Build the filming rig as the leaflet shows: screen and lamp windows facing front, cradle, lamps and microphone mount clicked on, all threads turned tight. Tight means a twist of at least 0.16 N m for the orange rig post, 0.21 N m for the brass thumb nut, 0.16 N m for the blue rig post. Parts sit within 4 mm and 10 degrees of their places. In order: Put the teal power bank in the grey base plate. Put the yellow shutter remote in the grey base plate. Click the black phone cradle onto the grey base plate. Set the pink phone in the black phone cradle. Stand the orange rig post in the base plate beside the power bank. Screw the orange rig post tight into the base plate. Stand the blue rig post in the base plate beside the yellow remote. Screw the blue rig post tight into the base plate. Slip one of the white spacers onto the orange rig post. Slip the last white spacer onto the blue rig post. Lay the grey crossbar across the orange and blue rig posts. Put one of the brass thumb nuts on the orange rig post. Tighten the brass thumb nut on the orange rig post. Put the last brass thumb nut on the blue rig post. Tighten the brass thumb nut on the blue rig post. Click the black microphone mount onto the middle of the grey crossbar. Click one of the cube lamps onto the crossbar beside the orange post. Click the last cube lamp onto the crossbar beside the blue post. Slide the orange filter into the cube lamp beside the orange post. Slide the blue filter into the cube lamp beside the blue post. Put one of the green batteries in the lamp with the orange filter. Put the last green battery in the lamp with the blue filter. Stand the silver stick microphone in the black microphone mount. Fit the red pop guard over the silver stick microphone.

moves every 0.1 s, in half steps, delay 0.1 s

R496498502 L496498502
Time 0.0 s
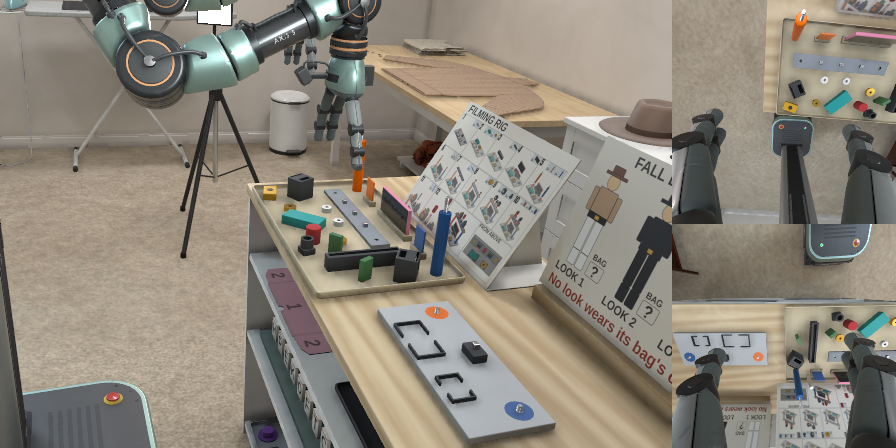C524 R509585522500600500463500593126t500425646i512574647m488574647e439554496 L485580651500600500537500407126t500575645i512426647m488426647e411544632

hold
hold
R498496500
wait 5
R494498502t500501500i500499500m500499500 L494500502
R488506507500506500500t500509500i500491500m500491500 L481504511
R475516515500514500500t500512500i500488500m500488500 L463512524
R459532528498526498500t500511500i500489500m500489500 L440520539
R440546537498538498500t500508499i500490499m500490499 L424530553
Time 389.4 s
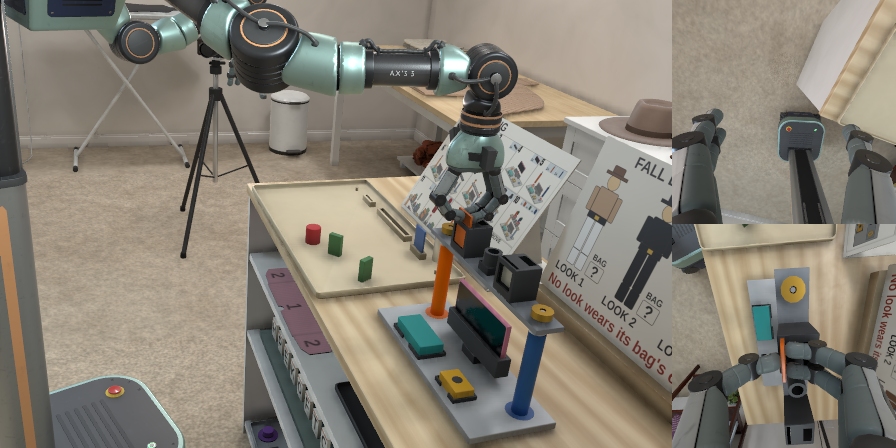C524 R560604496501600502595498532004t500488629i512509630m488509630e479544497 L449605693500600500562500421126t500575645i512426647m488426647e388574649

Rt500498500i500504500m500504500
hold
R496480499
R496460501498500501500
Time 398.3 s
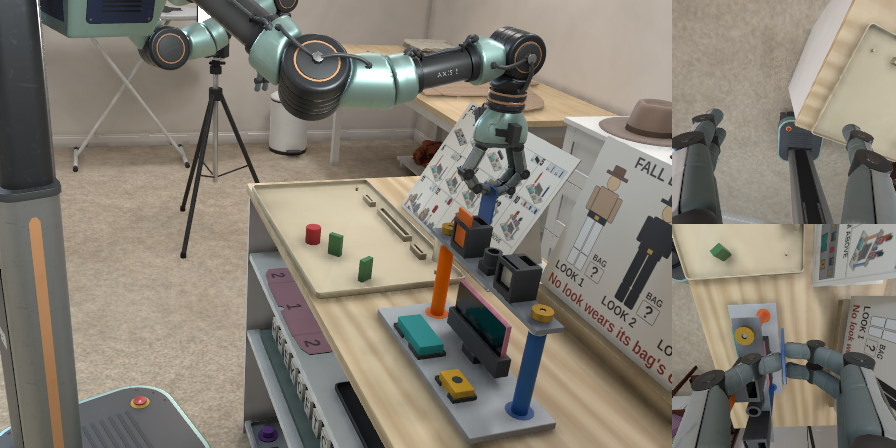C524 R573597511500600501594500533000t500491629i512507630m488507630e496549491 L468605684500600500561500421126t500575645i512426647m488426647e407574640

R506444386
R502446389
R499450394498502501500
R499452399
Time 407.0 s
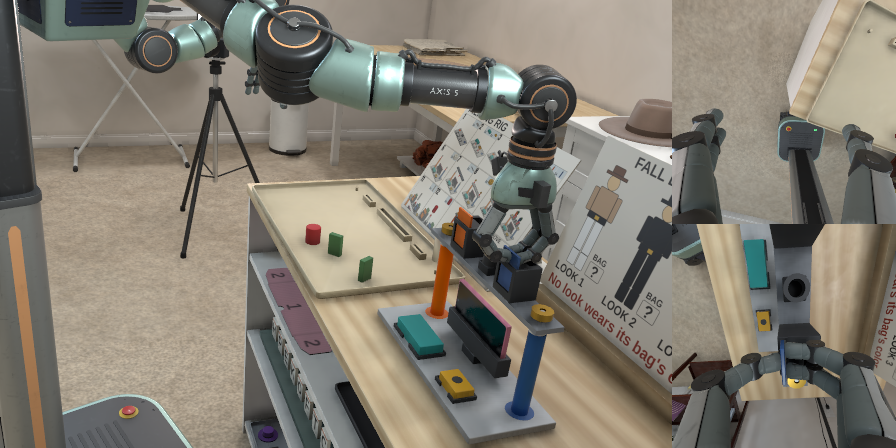C524 R571604464501600501595499533000t500491629i512507630m488507630e491540471 L464605674500600500561500421126t500575645i512426647m488426647e403574630

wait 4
Rt500505497i500494497m500494497
R496496499t500501500i500499500m500499500
Rt500499500i500501500m500501500
Rt500498500i500503500m500503500
Rt500496500i500504500m500504500
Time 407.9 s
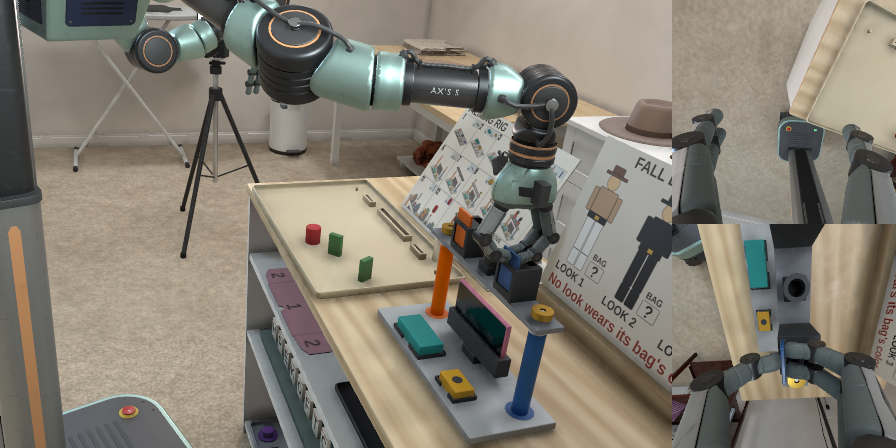C524 R571604464500600501595499532002t500489629i512509630m488509630e491540471 L464605674500600500561500421126t500575645i512426647m488426647e403574630

Rt500496500i500504500m500504500
hold
Ri500503500m500502500
Rm500502500
R497496503
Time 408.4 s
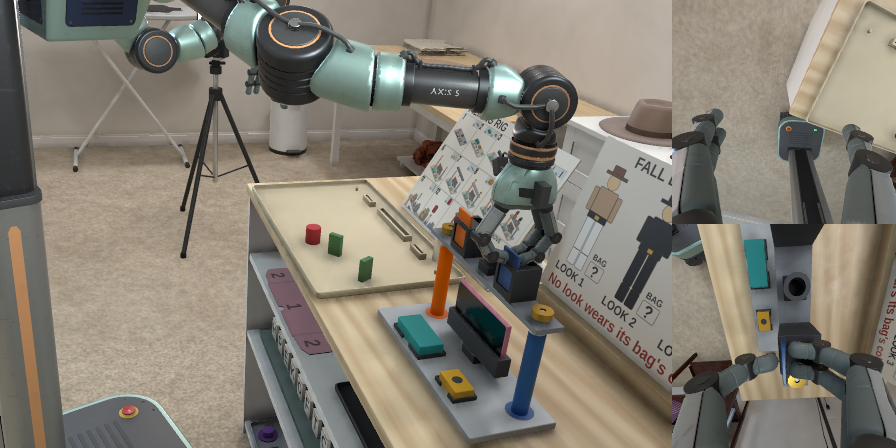C524 R571604464500600501595499532010t500486629i512513630m488513630e491540471 L464605674500600500561500421126t500575645i512426647m488426647e403574630

R497496503t500499500
hold
hold
R494484502
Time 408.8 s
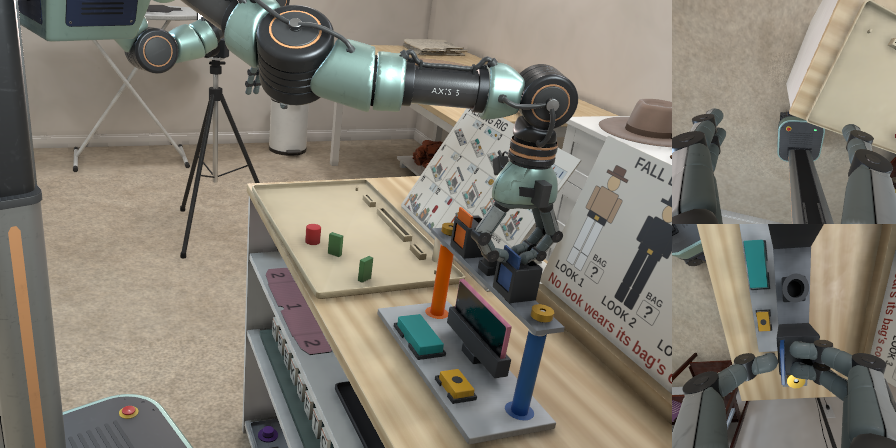C524 R571604464500600501595499532012t500485629i512514630m488514630e491540472 L464605674500600500561500421126t500575645i512426647m488426647e403574630

R494470502
R492452508
R488442522t500499500i500502500m500502500
R481444543499498498500
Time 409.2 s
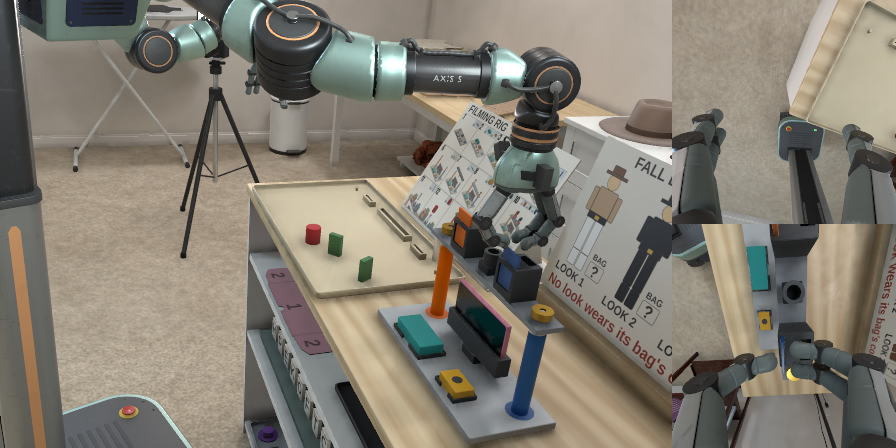C524 R570595466501600501595499532012t500485629i512514630m488514630e490537468 L464605674500600500561500421126t500575645i512426647m488426647e403574630

R474456563500494500500t500497500i500503500m500503500
R465476584500492500500
R463494600500492500500t500497500i500503500m500503500
R457512607500492500500
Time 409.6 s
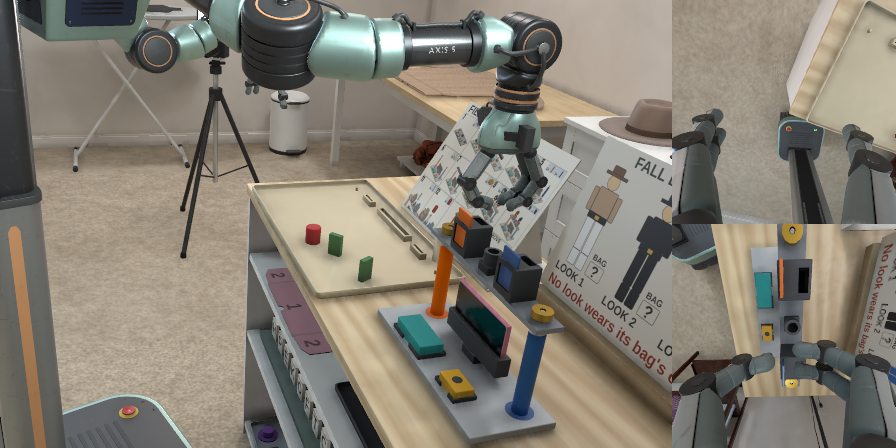C524 R564590483501600500593499537018t500482629i512517631m488517630e486535463 L464605674500600500561500421126t500575645i512426647m488426647e403574630

R452526611502492501500t500497500i500503500m500503500
R447532608502492501500
R442532605500492500500t500496500i500503500m500503500
R437530603500492500500
